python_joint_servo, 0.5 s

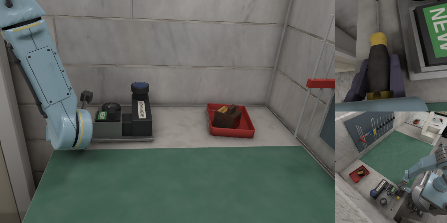R joints -46 36 -19 133 90 70 0, 373 348 15, -3 82 -57, 100 4 0, 32. Torso joints 457. Base. Camera 503 -332 433, 13 88 -45, 99 -12 5
arm.servo_j([-0.800, 0.622, -0.324, 2.316, 1.572, 1.228, -0.008])
arm.gripper.move(0.032)
torso.move(0.457)
base.move(0.000, 0.000, 0.000)

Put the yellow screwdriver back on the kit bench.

arm.servo_j([-0.805, 0.625, -0.327, 2.314, 1.575, 1.216, -0.001])
arm.gripper.move(0.023)
